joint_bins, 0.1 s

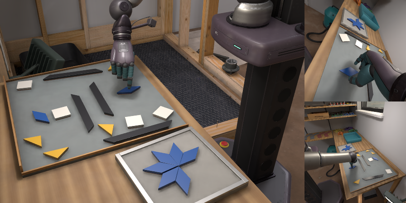R joints 74 76 65 105 -42 42 -70, 456 -84 53, 0 0 -100, 33 94 0, 27, tips 15 17 124, 15 76 126, 6 43 74, -10 40 66, -21 39 59. Torso joints 692. Base. Camera 794 858 650, -34 -75 -57, -91 41 0

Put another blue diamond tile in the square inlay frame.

127 130 126 127 127 127 127 73 128 128 128 128 128 128 128 128 128 128 128 128 128 128 128 128 128 128 128
